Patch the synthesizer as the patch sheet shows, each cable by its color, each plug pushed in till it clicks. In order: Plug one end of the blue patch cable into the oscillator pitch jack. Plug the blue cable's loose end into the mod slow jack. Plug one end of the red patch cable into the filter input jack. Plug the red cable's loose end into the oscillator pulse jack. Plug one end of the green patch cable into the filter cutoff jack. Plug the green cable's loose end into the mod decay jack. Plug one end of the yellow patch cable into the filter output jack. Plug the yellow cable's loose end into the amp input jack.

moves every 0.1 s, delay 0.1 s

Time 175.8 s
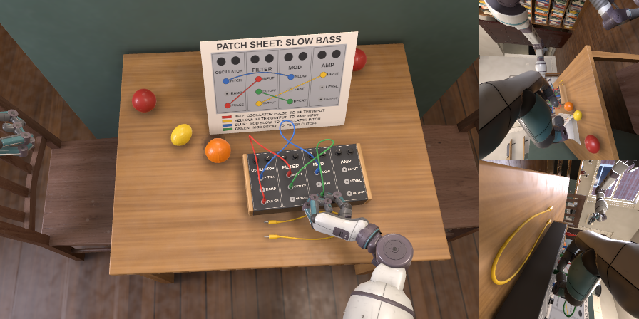C569 R552769328488542590401495489000t523544633i527567636m509556578e540733184 L369725357560564548437500578012t524465633i526419635m509445593e231698290

Re498505501
R500498500t504518491i504482488
R500498500t504517491i504483488
Rt504519489i505481486
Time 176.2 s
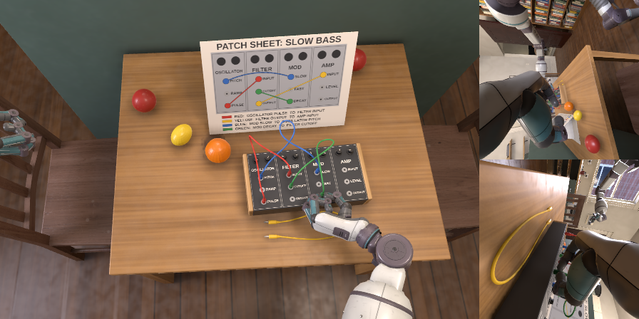C569 R552769328488542590401495489000t523544633i527567636m509556578e539735184 L370725357560564548437500578012t524465633i526419635m509445593e232697290

Rt504521488i505479485
hold
hold
Rt502512494i503488492
Rt500501499i500499499e498505501
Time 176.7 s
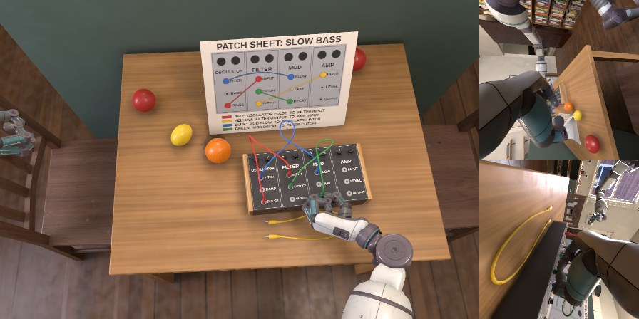C569 R552769328488542590401495489000t524543633i528567636m509556578e539735184 L370725357560564548437500578012t524465633i526419635m509445593e231697290

Rt499499500i498500500
Rt499499500i496501500
R500501500t499499500i499502500
Rt500498500
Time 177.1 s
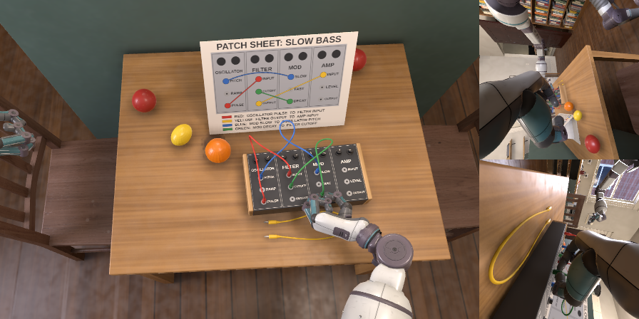C569 R552768328488542590401495489000t524542633i528568637m509556578e539736184 L370725357560564548437500578012t524465633i526419635m509445593e231698290

Rt500495500i499505500
Rt500492500i498510499m500499506
Rt500491501i498511499m500497509
Rt500495500m500498509
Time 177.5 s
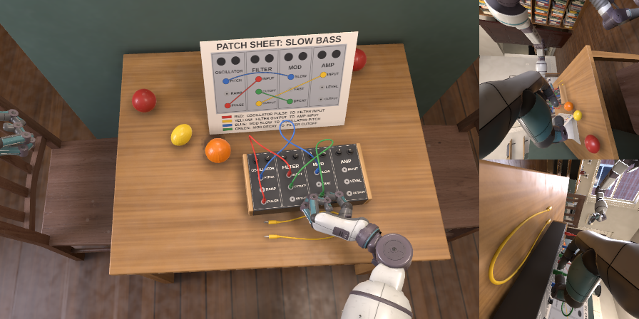C569 R552768328488542590401495489009t523536633i526576636m509555582e539736184 L369725357560564548437500578012t524465633i526419635m509445593e231698290

Rt501500500m500500507
Rt501502500m500501505
Rt500502500m500501504e498504501
Re496508502
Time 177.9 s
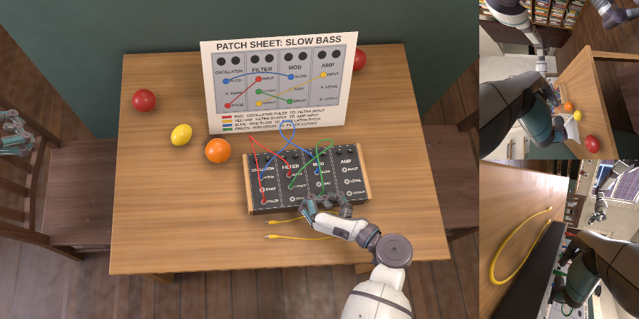C569 R552768328488542590401495489013t524534633i526581636m509554591e539736184 L369725357560564548437500578012t524465633i526419635m509445593e231698290

Rt500501500
hold
hold
hold
R500499496
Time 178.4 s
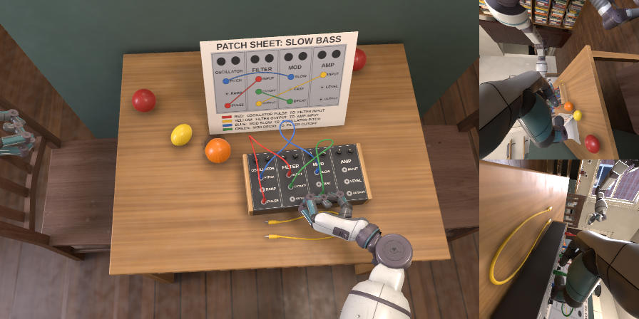C569 R552768328488542590401495489012t524535633i526581636m509555593e538738185 L369725357560564548437500578012t524465633i526419635m509445593e231697290

R501496488
R502492478
R503487470e492506477
R503485463e487512474
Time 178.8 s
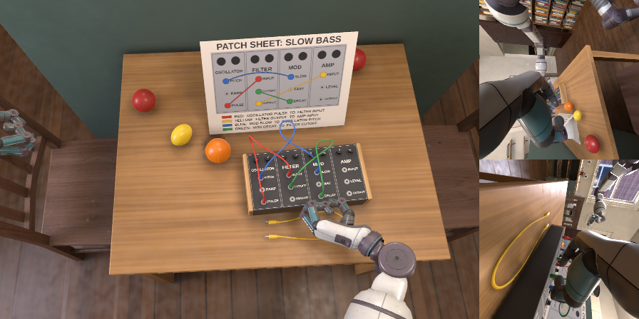C569 R553766321488542590401495490012t524535633i526581636m509555593e537738180 L370725357560564548437500578012t524465633i526419635m509445593e231697290

R503483458
R504481457
R504483461
R503487472
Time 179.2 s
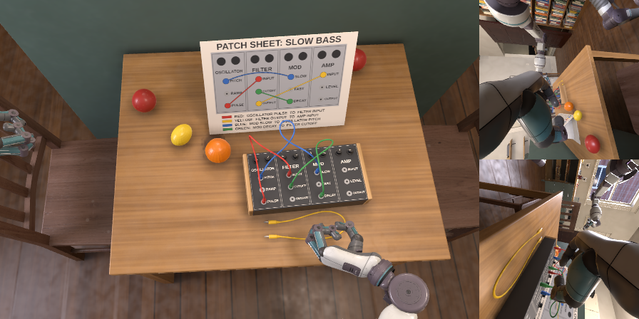C569 R555758303489542590401495490012t524535633i526581636m509555593e532741167 L369725357560564548437500578012t524465633i526419635m509445593e231697290

R501494487e498498491
hold
hold
hold
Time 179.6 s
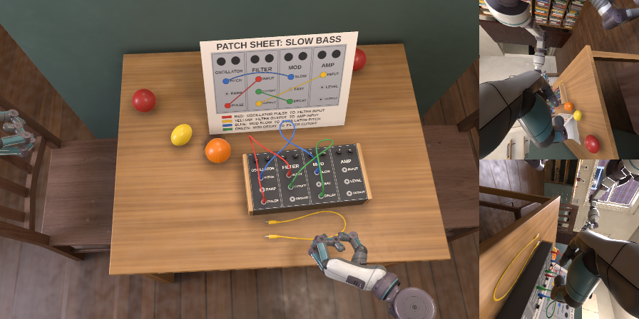C569 R555756298488542590401495490012t524535633i526581636m509555593e530741161 L369725357560564548437500578012t524465633i526419635m509445593e231698290

R490508500499500501500
R481514500498501503500
R482513500495505507500
R489506500493508510500
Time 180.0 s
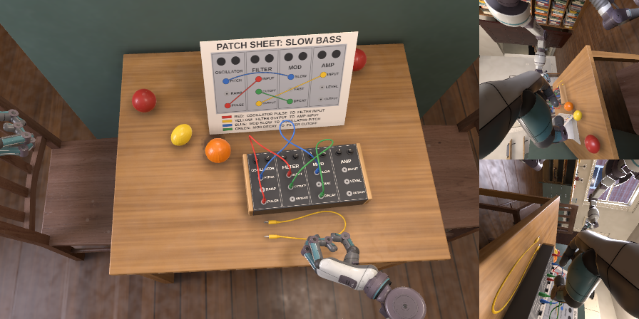C569 R550760298488544589401491491012t524535633i526581636m509555593e528743160 L369725357560564548437500578012t524465633i526419635m509445593e231697290

R493503500491509512500e499496492
R494503500490509513500e500494492
R494504501491509513500e500495493
R494504501491509513500
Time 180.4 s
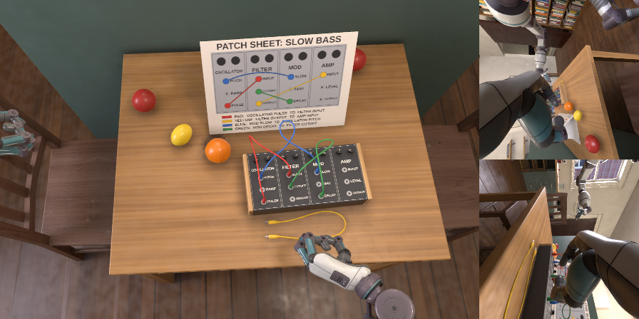C569 R547762298491554583404474507012t524535633i526581636m509555593e527742157 L369725357560564548437500578012t524465633i526419635m509445593e231698290

R494503501491509513500
R495502501491509513500
R495503501491510513500
R495503501491510513500
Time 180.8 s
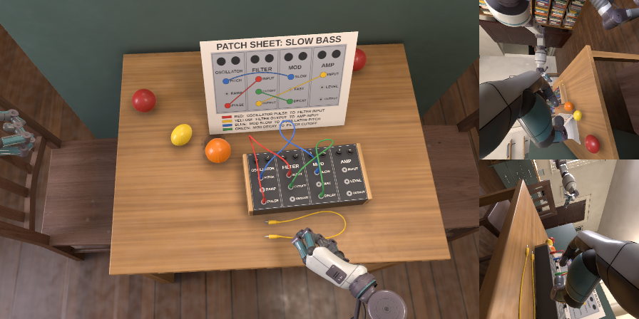C569 R545764298491564576413458525012t524535633i526581636m509555593e527740154 L369725357560564548437500578012t524465633i526419635m509445593e231698290

R495503501491509513500e502490493
R496503501491509513500
R496503501490509513500
R495503501490509512500
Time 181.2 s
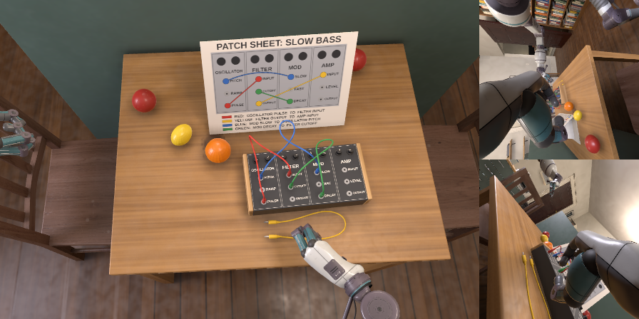C569 R542766298488573567427447544012t524535633i526581636m509555593e528736152 L369725357560564548437500578012t524465633i526419635m509445593e231697290

R495503501491510512500
R496504501491510513500
R497503501491509513500e505486496
R496503501491509513500
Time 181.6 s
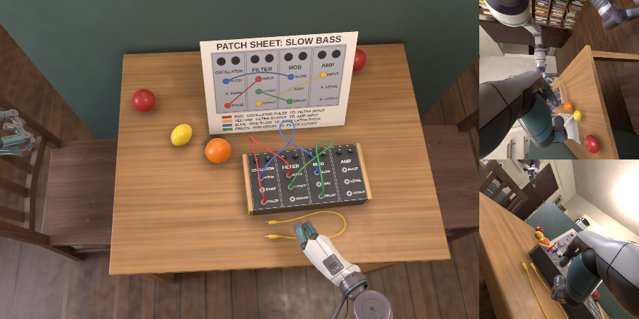C569 R540767299482579558445443561012t524535633i526581636m509555593e529732149 L369725357560564548437500578012t524465633i526419635m509445593e231698290

R496503501491510513500
R496503501491510512500
R496503501491509512500
R496504501491509513500e508479500
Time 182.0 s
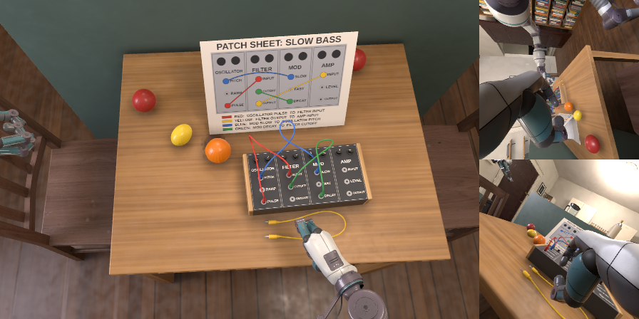C569 R538769299474583549466444576012t524535633i526581636m509555593e532725148 L369725357560564548437500578012t524465633i526419635m509445593e231698290

R496505501490509513500e508479501
R496504502490509513500e508481503
R497504501491510512500e507482502
R497504501491510512500
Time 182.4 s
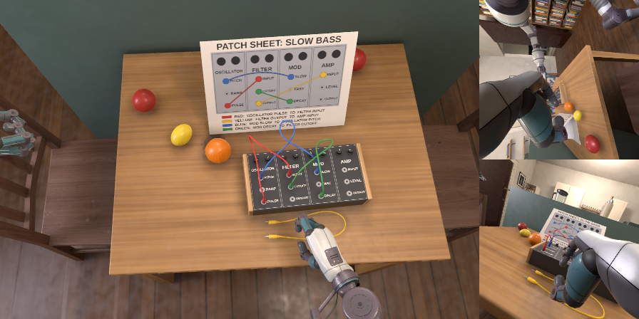C569 R536771299463584541488452587012t524535633i526581636m509555593e535716149 L369725357560564548437500578012t524465633i526419635m509445593e231697290

R496505501491510513500
R496505501491509513500
R496505501490509512500
R496505501490509512500
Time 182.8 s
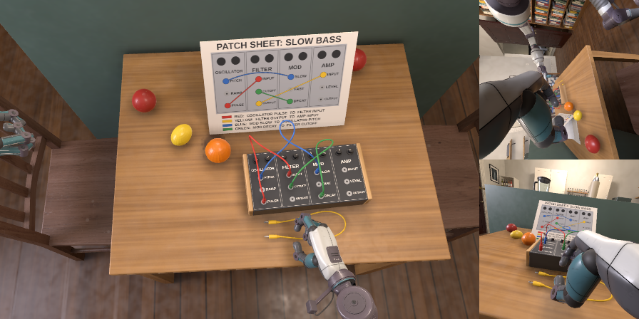C569 R534773299453581535509465593012t524535633i526581636m509555593e538709150 L369725357560564548437500578012t524465633i526419635m509445593e231698290

R496506501490510513500
R497506501491510513500e507480508
R496506501491509512500
R496507501490509512500
